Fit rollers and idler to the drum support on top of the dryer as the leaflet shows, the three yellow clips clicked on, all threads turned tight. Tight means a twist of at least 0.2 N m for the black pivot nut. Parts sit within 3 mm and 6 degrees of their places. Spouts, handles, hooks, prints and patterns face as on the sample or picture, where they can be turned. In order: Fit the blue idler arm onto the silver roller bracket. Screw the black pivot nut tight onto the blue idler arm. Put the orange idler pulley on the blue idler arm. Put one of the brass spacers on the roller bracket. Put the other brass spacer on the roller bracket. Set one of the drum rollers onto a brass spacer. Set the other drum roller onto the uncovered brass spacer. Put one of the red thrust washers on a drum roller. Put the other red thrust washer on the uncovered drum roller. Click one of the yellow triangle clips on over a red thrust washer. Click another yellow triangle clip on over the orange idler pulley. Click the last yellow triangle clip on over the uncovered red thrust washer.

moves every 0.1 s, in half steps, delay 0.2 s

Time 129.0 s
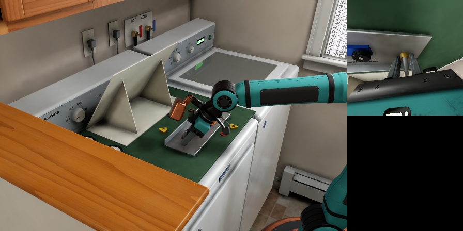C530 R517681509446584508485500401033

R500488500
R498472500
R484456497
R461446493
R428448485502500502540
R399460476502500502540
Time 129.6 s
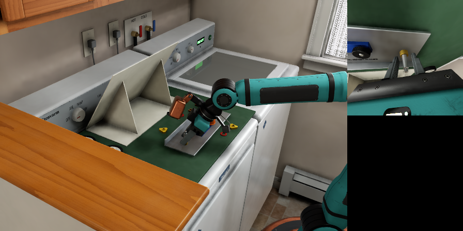C530 R517678509446584508485500401034

R380470468501500504540
R371478463501500504538
R367482458
R366484456499500504500
R366486456499500504500
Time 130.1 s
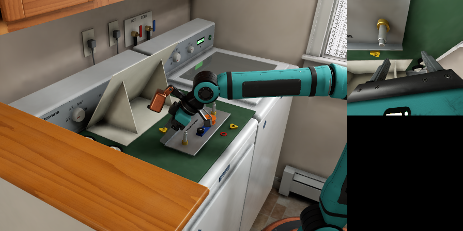C530 R498671505445583509485500401093

R366486456499500506500
R369486458501498506500
R373488459
R392498466501500506500
R421512476
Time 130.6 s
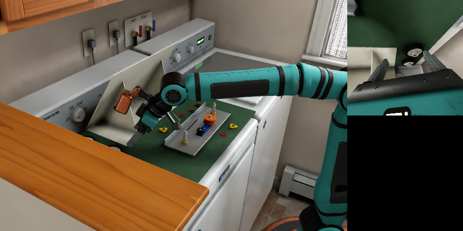C530 R471669496444582509485500401093

R453516488
R479512494
hold
hold
hold
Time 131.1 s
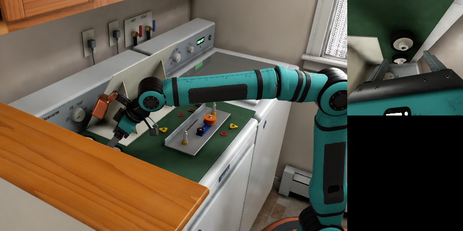C530 R456670492442581509485500401093

R502498500
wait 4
R504496501
R504494503
hold
hold
hold
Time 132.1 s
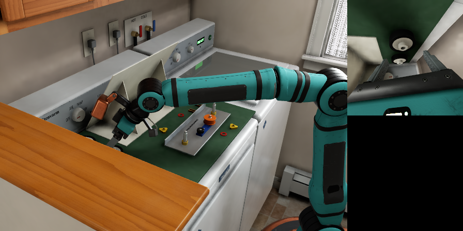C530 R455671492441581509485500401093

R502510500
R500526500
R500546500
R500558500
R502556500
R504546501
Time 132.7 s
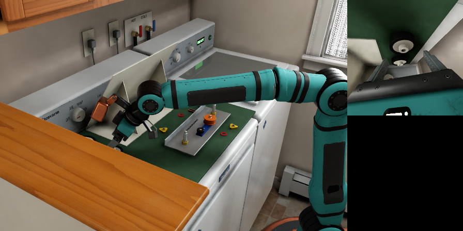C530 R455674492441581509485500401093

R504530501
hold
hold
hold
R502496500500500500460
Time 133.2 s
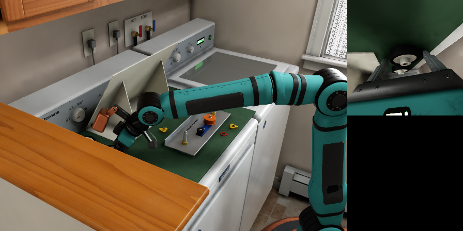C530 R455683492441581509485500401093

R502496500500500500460
R502496500500500500460
R504496501500500500490
R504496501500500500490
R504496501500500500490
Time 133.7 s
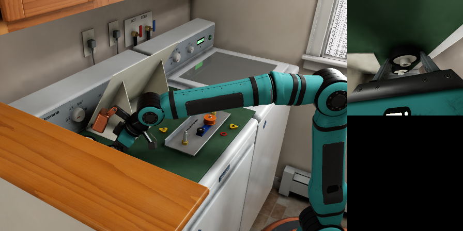C530 R455683492442581509485500401074

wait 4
R504480501
R509462504
R533444510
R562434517
R593438525
R616446531
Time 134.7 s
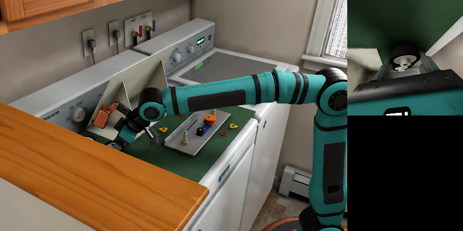C530 R457678493442581509485500401074

R630458535
R635462538
R638466537
R639466539
R640468537
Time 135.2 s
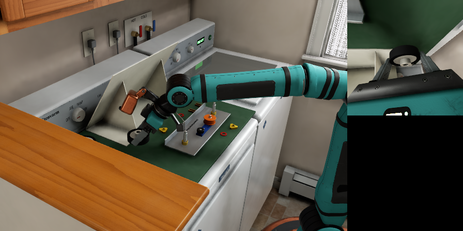C530 R480669499441580509485500401074

R638470537
R636474537
R626482535
R603500529
R572514519
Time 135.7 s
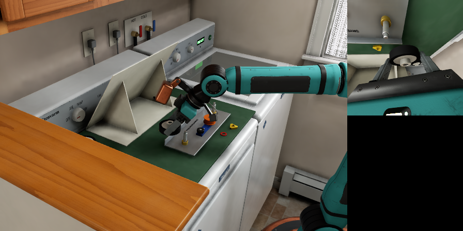C530 R506663506441581509485500401074

R541516511
hold
hold
hold
hold
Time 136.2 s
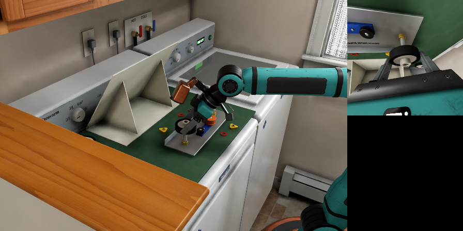C530 R517665509442581509485500401074

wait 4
R500498498
hold
hold
R502498498
hold
hold
R502500498
R502502500
R502508500
R502512500
